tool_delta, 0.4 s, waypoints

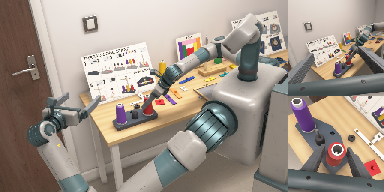R -48 933 1435, -57 79 22, 36 0 93, 62. L -279 625 1025, 32 9 94, 95 -3 -32, 128. Base. Camera 1019, -3 52 85, 100 6 0

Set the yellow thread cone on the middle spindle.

R502506432499500501500 L500500500 B500500500
